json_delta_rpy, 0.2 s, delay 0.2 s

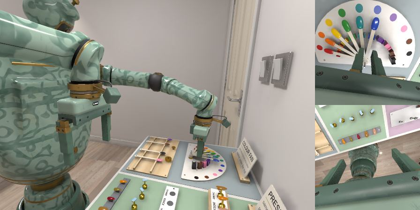R 386 -141 180, 0 0 -100, 0 -100 0, 110. L 622 195 35, 0 0 -100, -9 -100 0, 18. Base. Camera 653 -420 366, -32 92 -23, 94 34 2

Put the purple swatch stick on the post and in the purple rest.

{"left": {"position": {"x": -35.0, "y": 19.3, "z": 11.4}, "rotation": {"roll": 0.0, "pitch": -0.2, "yaw": 0.8}}}
